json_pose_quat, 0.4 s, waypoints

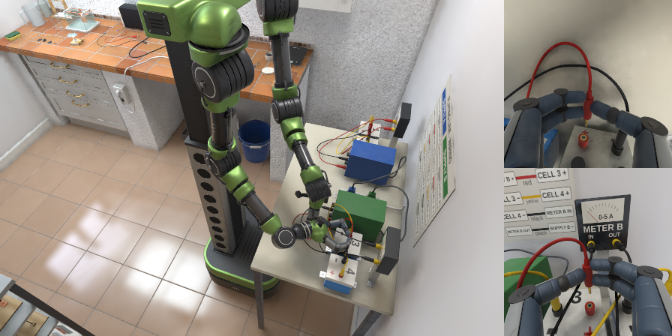R 510 -249 167, 100 2 0, 2 -100 1, 5, tips 0 -11 127, 12 11 130, -12 11 130. L 357 -119 32, 0 -14 -99, -2 99 -14, 5, tips 0 11 127, 12 -11 130, -12 -11 130. Base. Camera 418 -863 1180, -26 60 -76, 94 35 -4
{"right": {"position": [0.510, -0.249, 0.167], "rotation": [0.003, -0.709, -0.011, -0.706], "gripper": 0.005, "thumb": [0.000, -0.011, 0.127], "index": [0.012, 0.011, 0.130], "middle": [-0.012, 0.011, 0.130]}, "left": {"position": [0.357, -0.119, 0.032], "rotation": [0.003, 0.011, -0.997, 0.071], "gripper": 0.005, "thumb": [0.000, 0.011, 0.127], "index": [0.012, -0.011, 0.130], "middle": [-0.012, -0.011, 0.130]}, "base": [0.000, 0.000, 0.000]}

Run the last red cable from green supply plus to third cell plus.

{"right": {"position": [0.510, -0.249, 0.154], "rotation": [0.003, -0.707, 0.000, -0.708], "gripper": 0.000, "thumb": [0.000, 0.003, 0.118], "index": [0.012, -0.002, 0.123], "middle": [-0.012, -0.002, 0.123]}, "left": {"position": [0.368, -0.120, 0.029], "rotation": [0.004, 0.005, -0.998, 0.062], "gripper": 0.000, "thumb": [0.000, -0.001, 0.120], "index": [0.012, 0.002, 0.122], "middle": [-0.012, 0.002, 0.122]}}
